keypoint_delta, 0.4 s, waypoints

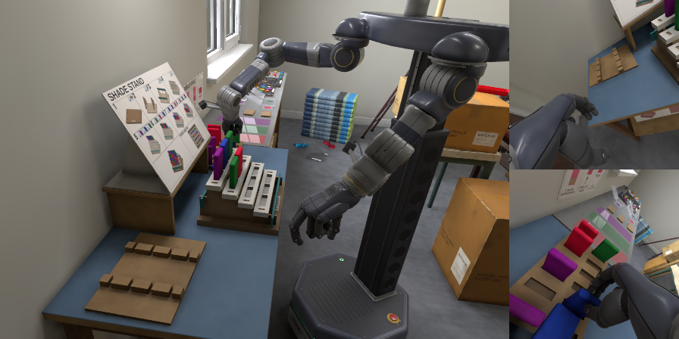R -82 549 1252, 0 100 -8, 6 8 99, 14, tips 15 32 124, 24 61 125, 7 61 125, -9 40 66, -21 39 59. L 154 462 568, 0 100 0, 98 0 18, 58, tips 15 -10 124, 24 -84 126, 7 -83 126, -10 -40 66, -21 -39 60. Base. Camera 644, 2 47 88, 100 -5 0

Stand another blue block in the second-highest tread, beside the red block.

R499494501502501513500499486t503533485i497484493m499485492r500501495l501501497 L500500500504500501495500499t500500500i500500500m500500500r500500500l501500500 B500500500
